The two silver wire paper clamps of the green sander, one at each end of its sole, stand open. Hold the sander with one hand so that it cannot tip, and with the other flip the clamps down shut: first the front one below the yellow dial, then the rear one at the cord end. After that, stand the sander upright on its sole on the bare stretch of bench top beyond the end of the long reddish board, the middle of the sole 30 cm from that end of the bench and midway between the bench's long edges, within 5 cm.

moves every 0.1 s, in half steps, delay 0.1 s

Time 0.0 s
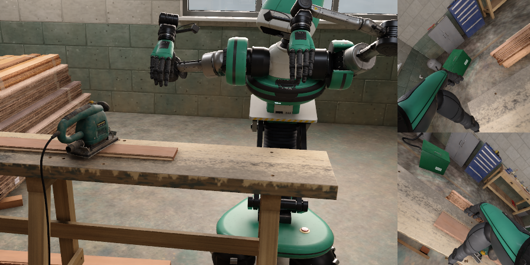C520 R474590630500600500488500401096t515488623i521606624m504606625r487607622l472604602e469599716 L575575582500600500514500599096t515512623i521394624m504394625r487393622l472396602e662550613

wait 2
Ri501500500r500489501l500498501
Ri502500500m501500500r500458494l502476507
Rm502500500r502436467l506446496
Rm502500500r503448447l507438468
Ri501500500r502476454l504461454
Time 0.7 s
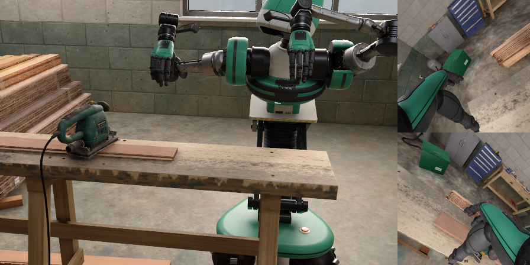C520 R474590630500600500488500401096t515488623i523605624m505606625r488552605l476565606e469599716 L575575582500600500514500599096t515512623i521394624m504394625r487393622l472396602e662550613

Rr501496475l502487462
Rl500501484
Rr500500498l501500495
Rr500500498 Lt507496501i500497499m500499500
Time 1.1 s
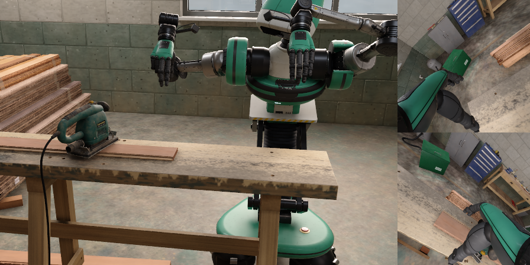C520 R474590630500600500488500401096t515488623i524605624m506606625r490540568l478539562e469599716 L575575582500600500514500599096t515512623i521394624m504394625r487393622l472396602e662550613

Rl500500498 Lt537473501i501491496m500491499r500496499
Lt558443487i503475486m500478495r498487495l497496497
Rl500500499 Lt552417467i505469479m500461483r496472485l494491493
Lt512411453i505470475m500464479r496469480l490484486
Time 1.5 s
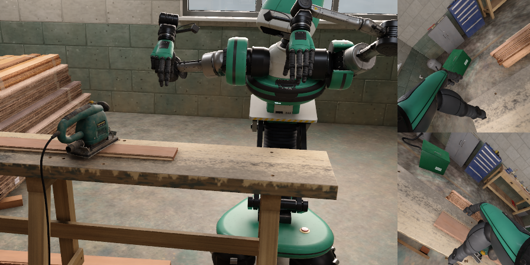C520 R474590630500600500488500401096t515488623i524605624m506606625r490540566l478539560e469599716 L575575582500600500514500599075t573462613i524373613m504371620r486380616l470394601e662550613

Lt487436463i503484485l491484485
Li501496496m501491491r499491492l494492492
Lt487489495i501499499m501499499l497497497
Lt493502505i501509508m500525517r500513510l499501501
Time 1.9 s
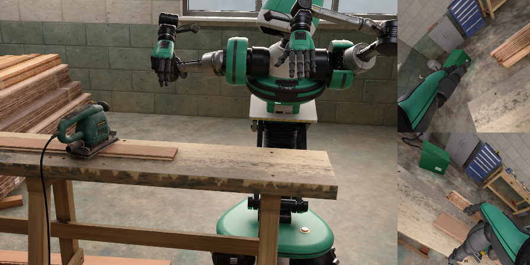C520 R474590630500600500488500401096t515488623i524605624m506606625r490540566l478539560e469599716 L575575582500600500514500599031t562400576i526359600m504348603r483358601l462382591e662550613

Lt491510513i502519516m500583517r503556520l502525513
Lt484517516i502522516m501607478r506596494l511567505
Lt478518512i502517511m501581446r506589454l516578472
Li501514507m501534444r505549439l513554453
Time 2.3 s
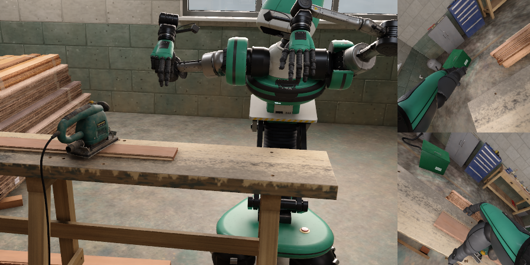C520 R474590630500600500488500401096t515488623i524605624m506606625r490540566l478539560e469599716 L575575582500600500514500599000t547411591i529378616m505446608r487436614l469428605e662550613

Li500510504l507517459
Lt496503500m500500492r500499486l503500484
Ri500498501 Lt499502502m500500497r500499496l501499494
R491502498500496503500t500506501i500491501m500494500 L499506502499504502500t499502501l500499497
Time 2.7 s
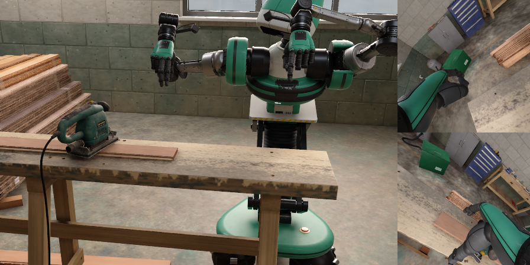C520 R474590630500600500488500401096t515488623i524605624m506606625r490540566l478539560e469599716 L575575582500600500514500599000t533420594i529390621m505460565r490462560l478463557e662550613

R478504495501490508500t500511501i500486501m500488500 L497516503499512502500t500502500m500500499l500500498
R468508492500482513500t500511501i500488500m500488500 L495526506497520503500t500501499l500500499
R459510489500478516500t500512500i500490499m500488500 L492532506496526505500
R451512487502474517500t500513500i500496500m500488500 L491536511496528505500
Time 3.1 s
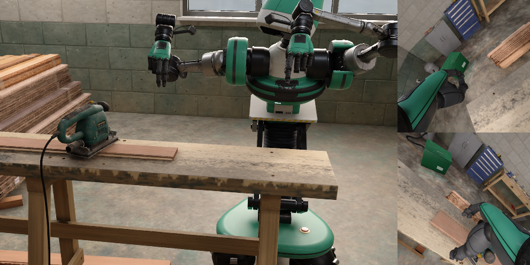C520 R468592628492600500499500400076t515500624i524590625m506593625r490540566l478539560e469599716 L574580583498600499527502596000t533422594i529390621m505460564r490462559l478463555e665554612

R448512485500472518500t500506500i500495500m500494500 L491540514496532505500
R446514484500472521500t500506500i500496500m500495500 L492544516495534506500
R445512485500472521500t500505500 L493544518495534506500
R445512485500470521500t501516499i500493500m500493499r500501498l501500498 L495542522496532505500
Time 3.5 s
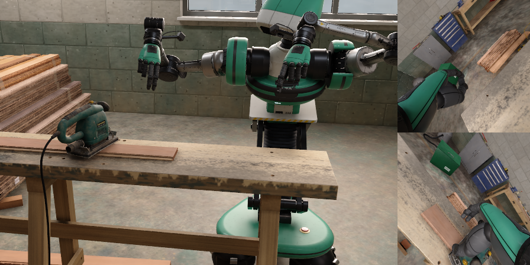C520 R455595625478597497520502402061t515509624i523584625m506585625r490540566l478539560e468598714 L572589586493600496549507587000t533422594i529390621m505460564r490462559l478463555e672562610

R445512485499470520500t500503500i500498500m500498500r500501500l501500500 L494542523496532505500e529528503
R446512484500470521500t500497500i500501500 L495542525495534506500
R444512482500470521500i500503500r500500501l500500501 L498542527495534506500
R444512482500472521500e495488491 L500542528496534505500
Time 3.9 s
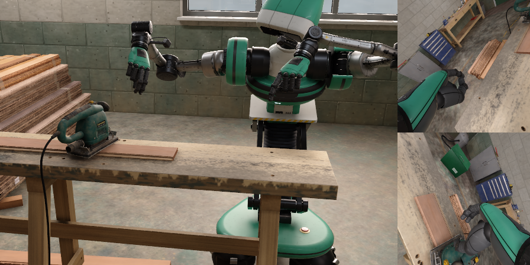C520 R443597621465593491541507409056t515512624i524583625m506583625r490541566l479539560e467597712 L571599592488599495569512572000t533422594i529390621m505460564r490462559l478463555e678569611

R446512484499472520500e495486491 L500542528496532505500
R446512484500470521500e495486488 L501544533496532505500
R444512482500470521500 L503544534495534506500
R446510481499470523500 L505542535495534506500
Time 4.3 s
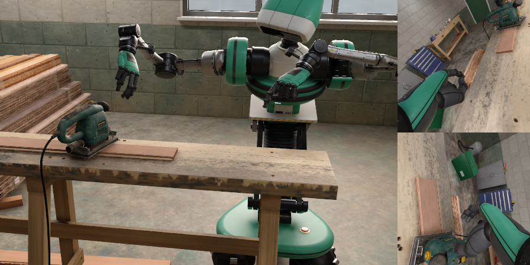C520 R431600617454587482558514420058t515510624i524584625m506583625r490540566l479539560e466594709 L571608598483598494584517552000t533422594i529390621m505460564r490462559l478463555e684576613

R447510482500472521500 L509544536496534505500
R447510482500472521500 L510542537496534505500
R446512481500470521500 L511542540496532505500
R447510482499472520500 L512542539496532505500
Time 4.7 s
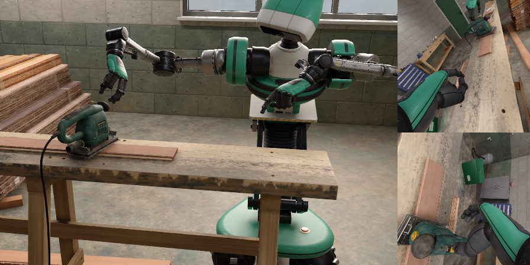C520 R419602612446579472571525434058t515510624i524584625m506583625r490540566l479539560e464591704 L573617606478598496593522530000t533422594i529390621m505460564r490462559l478463555e691583617

R453508481500474518500 L515538536496530505500
R460508485502476517500 L513534532497526503500
R466508487500480516500 L511528527497522503500
R475504492499488510500 L507518519499514502500
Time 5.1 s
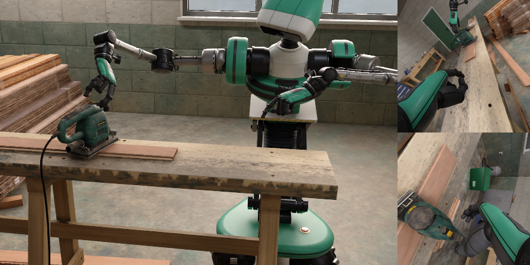C520 R410603609443574463577533446058t515510624i524584625m506583625r490540566l479539560e463587699 L575624613475597497596525512000t533422594i529390621m505460564r490462559l478463555e695588621

L505508507500506500500
L502502501
hold
hold
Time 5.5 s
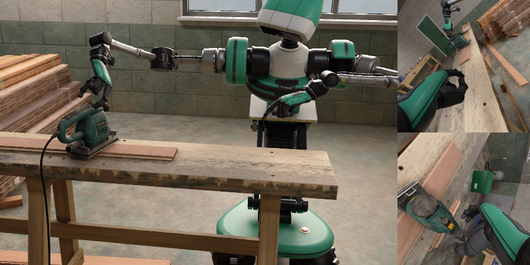C520 R408604608442572461578535449058t515510624i524584625m506583625r490540566l479539560e463586698 L576626614475597498596526507000t533422594i529390621m505460564r490462559l478463555e696589621

R496508492501498498500
R491520477504496495500
R483532467505496494500
R477538465505496494500
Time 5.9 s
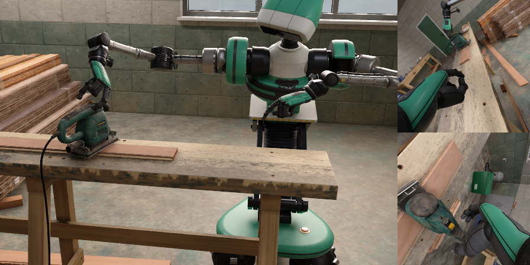C520 R407607605445574461580534451058t515510624i524584625m506583625r490540566l479539560e463583693 L576625614475597498596525508000t533422594i529390621m505460564r490462559l478463555e696589621

R475540471
R475538477
R477534484
R480528486t500502500i500499500m500499500
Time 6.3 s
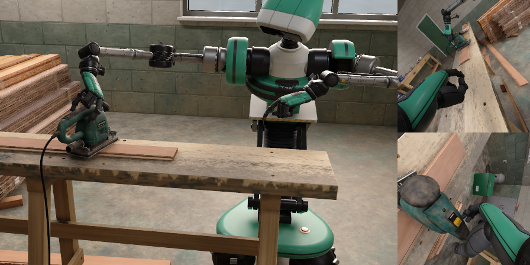C520 R401616598447576462581534453058t515510624i524584625m506583625r490540566l479539560e463580683 L576625614475597498596525507000t533422594i529390621m505460564r490462559l478463555e696589621

R483522489t500506500i500495500m500495500
R486518491
R491512495t500501500i500499500m500499500
Rt500510499i500496500m500496499r500500501l500500499
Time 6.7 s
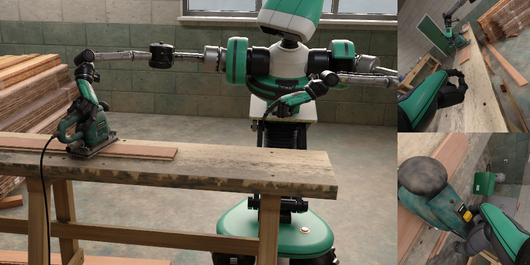C520 R399619596446575461581534452049t515515624i524579625m506579625r490540564l479539560e464579678 L576625614475597498596526508000t533422594i529390621m505460564r490462559l478463555e696589621

Rt501519497i499491499m500491498r500500498l500500497
R496508502t502524495i499488498m500488497r500500497l501500497
Rt502526492i499485497m500486496
Rt503529488i499482496m500483495r500501497l501501498
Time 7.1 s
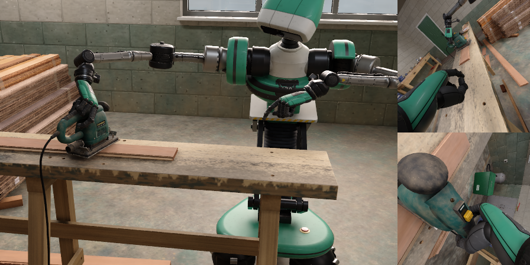C520 R398619596446575462581534452018t517534621i523568623m506567622r490541561l479539557e464579678 L576626614475597498596526508000t533422594i529390621m505460564r490462559l478463555e695589621

Rl501501498
Rt502526489i499488497m499488497r500501498l500500498
Rt502525489i499493498m499487496r500501498l500500498
R503506503t503526488i499494499m499486495l500500498
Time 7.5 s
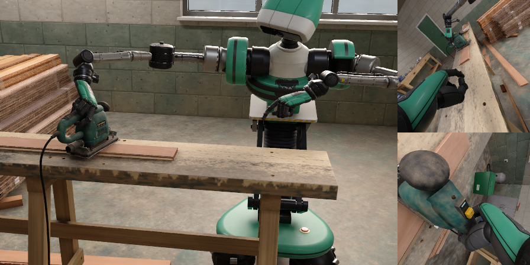C520 R398619596446575462581534453003t517539620i522552620m506561622r490543559l479540555e464579677 L575625614475597498596525507000t533422594i529390621m505460564r490462559l478463555e695589621

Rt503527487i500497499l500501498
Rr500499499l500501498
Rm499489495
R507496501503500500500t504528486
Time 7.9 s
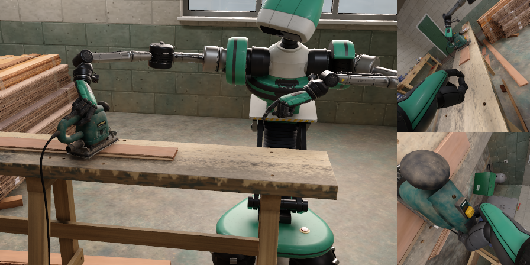C520 R398619596447576462582534453002t516538621i522551620m506559623r490545558l478541552e464579677 L576625614475597498596525508000t533422594i529390621m505460564r490462559l478463555e696589621

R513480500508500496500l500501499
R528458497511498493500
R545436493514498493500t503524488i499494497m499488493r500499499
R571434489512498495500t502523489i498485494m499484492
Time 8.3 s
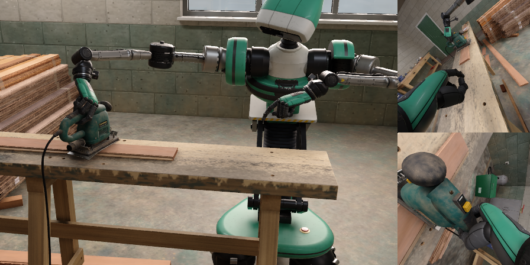C520 R402614596451581468584534458000t519545618i523558622m506559623r490545557l478542551e465575674 L575626614475597498596525508000t533422594i529390621m505460564r490462559l478463555e696589621

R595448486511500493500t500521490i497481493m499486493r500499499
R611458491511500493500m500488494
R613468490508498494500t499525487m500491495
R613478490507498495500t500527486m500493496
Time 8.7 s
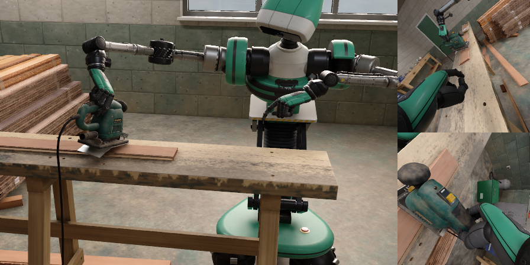C520 R423608593453584472585534461000t519542620i525558623m506553622r490544556l478542551e464576683 L575625614475597498596525508000t533422594i529390621m505460564r490462559l478463555e696589621

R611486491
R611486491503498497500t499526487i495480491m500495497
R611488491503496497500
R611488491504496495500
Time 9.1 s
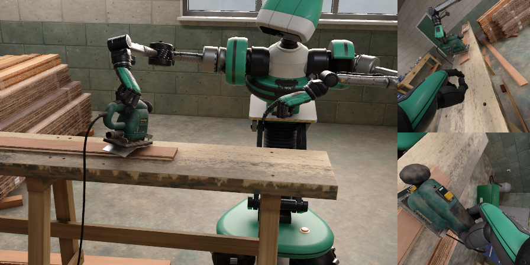C520 R446608591454584472586535463000t519542620i525558623m506553622r490544556l478542551e463580688 L575625614475597498596525508000t533422594i529390621m505460564r490462559l478463555e695589621

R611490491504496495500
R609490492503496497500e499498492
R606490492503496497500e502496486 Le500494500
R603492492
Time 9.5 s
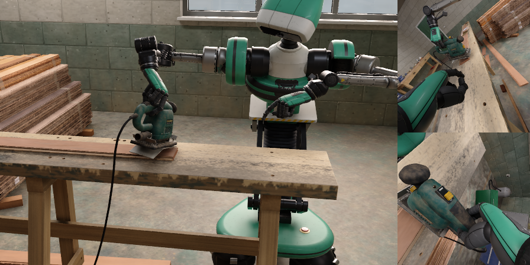C520 R468608588455585471587534465000t519541621i525558623m506553622r490544556l478542551e463580688 L575626614475597498596525508000t533422594i529390621m505460564r490462559l478463555e696589621

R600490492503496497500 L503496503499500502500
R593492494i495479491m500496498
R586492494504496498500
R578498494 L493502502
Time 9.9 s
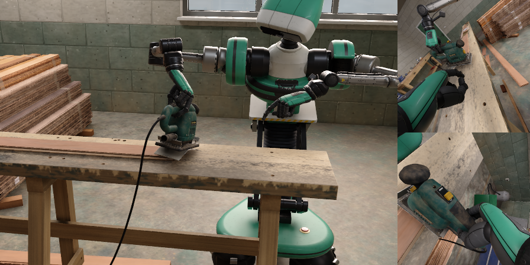C520 R488609586455584470588535467000t519542620i520559623m506553622r490544555l478542551e464577684 L576625614474597498596526507000t533422594i529390621m505460564r490462559l478463555e696588621

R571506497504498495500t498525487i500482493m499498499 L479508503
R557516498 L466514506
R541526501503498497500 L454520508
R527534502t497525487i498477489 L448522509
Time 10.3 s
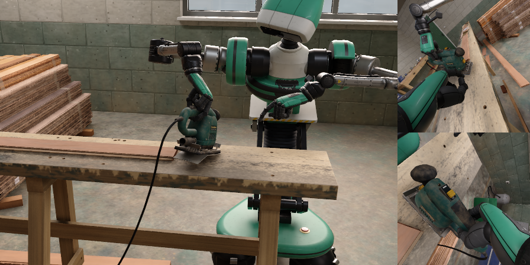C520 R499613585456585470588534468000t519542620i522559623m506553622r490544556l478542551e464575680 L570628615474597498596526507000t533422594i529390621m505460564r490462559l478463555e689590616

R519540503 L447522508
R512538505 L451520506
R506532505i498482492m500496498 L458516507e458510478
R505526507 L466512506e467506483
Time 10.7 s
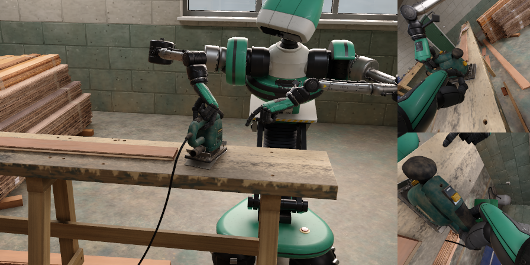C520 R502621584457586471589533468000t516542620i522555621m506554622r490544556l478542551e464575679 L559633616475597498596525507000t533422594i529390621m505460564r490462559l478463555e678593610

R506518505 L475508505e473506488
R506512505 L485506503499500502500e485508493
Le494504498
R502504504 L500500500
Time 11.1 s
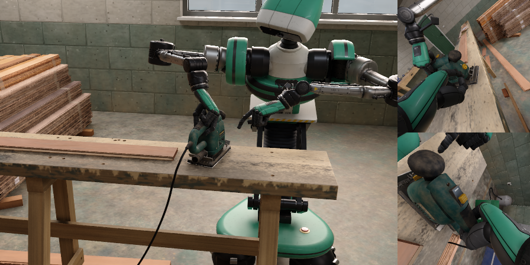C520 R503624585458586470589533469000t514542620i518554620m505554622r490544556l478542551e464576679 L554635616474597498596526507000t533422594i529390621m505460564r490462559l478463555e674594608

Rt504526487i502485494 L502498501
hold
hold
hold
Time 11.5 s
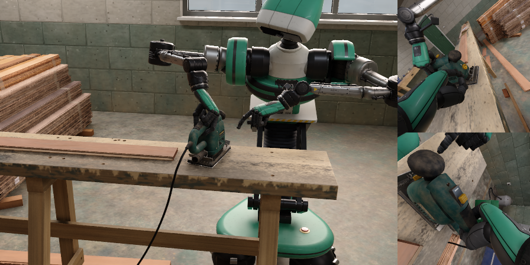C520 R503624584458586470589533469000t514542620i521553621m506554622r490544556l478542551e464576679 L554635617474597498596526507000t533422594i529390621m505460564r490462559l478463555e674594608

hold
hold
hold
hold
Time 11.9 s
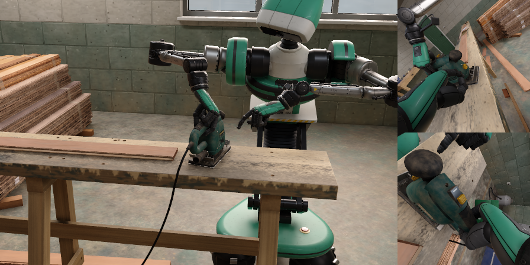C520 R503624584458586470589533468000t515542620i522553621m506554622r490544556l478542551e464576679 L554635616474597498596526507000t533422594i529390621m505460564r490462559l478463555e674594608

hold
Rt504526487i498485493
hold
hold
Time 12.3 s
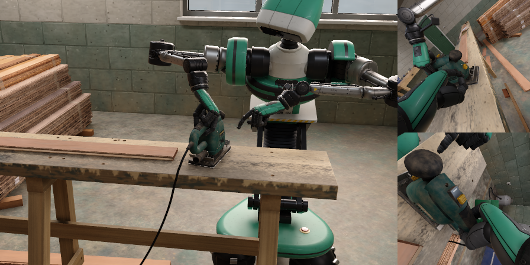C520 R503624584458586470589533468000t515542620i523553621m506554622r490544556l478542551e464576679 L554635616474597498596526507000t533422594i529390621m505460564r490462559l478463555e674594608

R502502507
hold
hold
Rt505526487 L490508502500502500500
